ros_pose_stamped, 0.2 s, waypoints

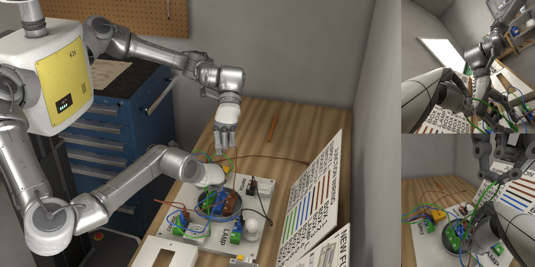R 578 -14 140, -30 31 -90, 79 61 -5, 9, tips 16 32 134, 17 67 136, 6 47 80, -11 43 71. L 624 -14 270, 8 -33 -94, -20 92 -34, 0, tips 19 -46 123, 20 -58 124, 7 -49 67, -11 -47 60. Base. Camera 912 -895 966, -30 77 -56, 94 35 -3
right_pose: {position: {x: 0.5780, y: -0.0141, z: 0.1397}, orientation: {x: -0.435, y: -0.873, z: -0.077, w: 0.207}}
right_gripper: {position: 0.0087}
right_thumb: {thumb_x: 0.0156, thumb_y: 0.0324, thumb_z: 0.1342}
right_index: {index_x: 0.0167, index_y: 0.0674, index_z: 0.1359}
right_middle: {middle_x: 0.0065, middle_y: 0.0472, middle_z: 0.0803}
right_ring: {ring_x: -0.0110, ring_y: 0.0431, ring_z: 0.0713}
left_pose: {position: {x: 0.6245, y: -0.0138, z: 0.2701}, orientation: {x: -0.108, y: 0.979, z: -0.170, w: 0.020}}
left_gripper: {position: 0.0000}
left_thumb: {thumb_x: 0.0188, thumb_y: -0.0458, thumb_z: 0.1228}
left_index: {index_x: 0.0198, index_y: -0.0577, index_z: 0.1238}
left_middle: {middle_x: 0.0066, middle_y: -0.0486, middle_z: 0.0673}
left_ring: {ring_x: -0.0106, ring_y: -0.0470, ring_z: 0.0601}
base: {forward: 0.0000, left: 0.0000, turn_left: 0.000}

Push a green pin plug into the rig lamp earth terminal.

right_pose: {position: {x: 0.5778, y: -0.0139, z: 0.1397}, orientation: {x: -0.435, y: -0.873, z: -0.076, w: 0.207}}
right_gripper: {position: 0.0020}
right_thumb: {thumb_x: 0.0166, thumb_y: 0.0364, thumb_z: 0.1342}
right_index: {index_x: 0.0177, index_y: 0.0604, index_z: 0.1359}
right_middle: {middle_x: 0.0062, middle_y: 0.0474, middle_z: 0.0808}
right_ring: {ring_x: -0.0111, ring_y: 0.0436, ring_z: 0.0706}
left_pose: {position: {x: 0.6245, y: -0.0137, z: 0.2701}, orientation: {x: -0.108, y: 0.979, z: -0.171, w: 0.020}}
left_gripper: {position: 0.0004}
left_thumb: {thumb_x: 0.0208, thumb_y: -0.0618, thumb_z: 0.1158}
left_index: {index_x: 0.0222, index_y: -0.0439, index_z: 0.1157}
left_ring: {ring_x: -0.0106, ring_y: -0.0470, ring_z: 0.0602}
